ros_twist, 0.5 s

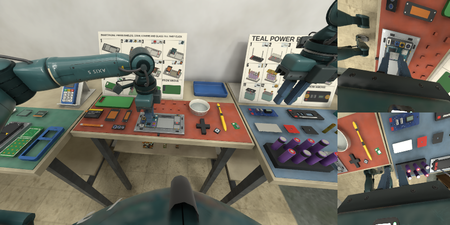R 434 -308 163, -1 0 -100, 0 -100 0, 20. L 446 104 48, 1 -1 -100, 100 -1 1, 23. Base. Camera 112 7 386, 73 6 -68, 8 -100 0

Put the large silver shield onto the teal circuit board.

right_twist: {linear: {x: 0.000, y: 0.000, z: 0.000}, angular: {x: 0.00, y: 0.00, z: 0.00}}
right_gripper: {position: 0.020}
left_twist: {linear: {x: -0.010, y: 0.005, z: -0.018}, angular: {x: 0.00, y: 0.00, z: 0.00}}
left_gripper: {position: 0.021}
cmd_vel: {linear: {x: 0.000, y: 0.000}, angular: {z: 0.000}}
